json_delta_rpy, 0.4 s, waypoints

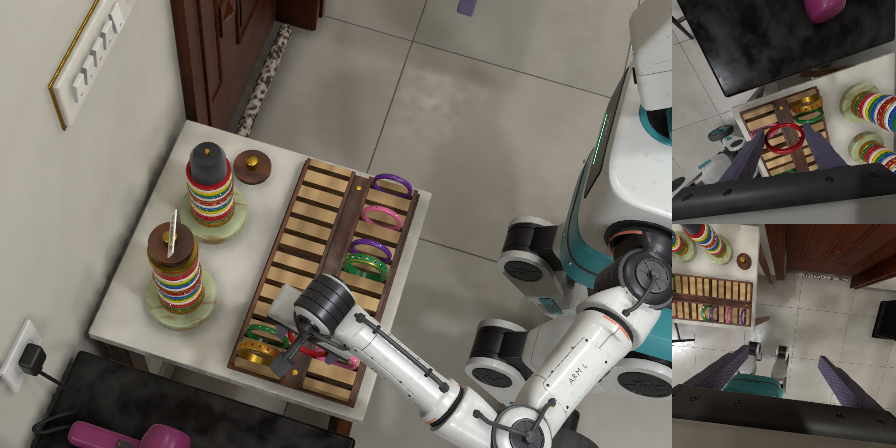R 408 -109 397, 0 0 -100, 0 -100 0, 128. L 471 437 123, 10 -14 -99, 99 -12 12, 70. Base. Camera 337 941 1531, 10 -45 -89, -94 -33 6

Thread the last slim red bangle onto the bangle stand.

{"right": {"position": {"x": 0.1, "y": -0.2, "z": 0.0}}, "left": {"position": {"x": 68.9, "y": -50.6, "z": 54.9}, "rotation": {"roll": 21.6, "pitch": -12.0, "yaw": -15.5}, "grip": 0.48}, "base": {"forward": -0.2, "left": 0.0, "turn_left": 0.0}}
